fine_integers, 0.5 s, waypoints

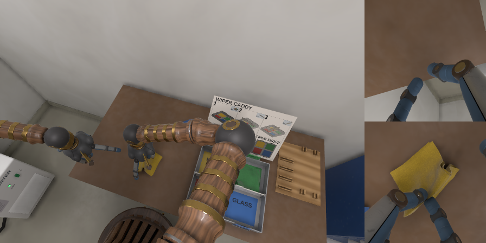R 507 25 103, 0 0 -100, -1 100 0, 0, tips 0 -8 180, 116 0 177, 0 11 179, -115 0 177. L 436 284 157, 17 6 -98, -94 -30 -18, 18, tips 0 19 179, 146 0 157, 0 -19 179, -146 0 157. Base. Camera 257 -259 1090, 45 15 -88, 31 -95 0
50718,2527,10262,-98,31372,-21,0,0,-794,17951,11582,-42,17674,-14,1089,17918,-11521,-1,17699,43592,28431,15731,-24153,17627,-1491,1811,0,1862,17928,14558,-4,15732,-8,-1908,17917,-14623,-1,15724,0,0,0

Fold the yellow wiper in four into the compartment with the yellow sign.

51276,1823,14844,47,31395,-43,0,0,2274,15660,11662,-41,17626,-19,-3177,14450,-11600,-1,17682,43601,28430,15745,-24152,17625,-1485,1844,0,1864,17932,14532,-4,15747,1,-1932,17907,-14553,-1,15769,-2,-9,-1
